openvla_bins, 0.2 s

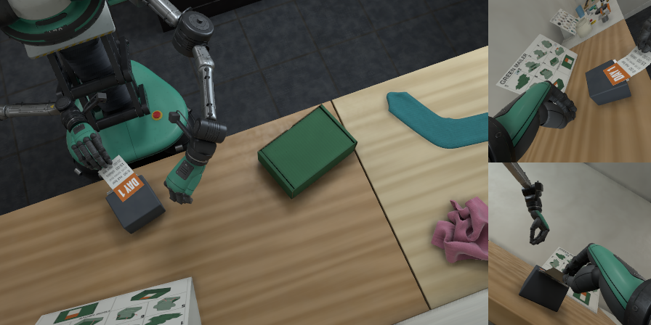R -384 -3 1384, 54 83 12, 18 2 -98, 0, tips 15 39 124, 21 50 125, 4 51 125, -12 46 121, -28 49 109. L -167 73 1299, -4 45 89, 64 -67 36, 0, tips 14 -42 124, 21 -51 125, 4 -51 125, -12 -51 121, -27 -53 109. Base. Camera 2180, -5 -35 -94

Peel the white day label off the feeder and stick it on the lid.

119 110 113 125 129 128 0 127 127 128 128 128 128 128 128 128 128 128 128 128 128 128 128 128 128 128 128 128 1 128 128 128 128 128 128 128 128 128 128 128 128 128 128 128 128 128 128
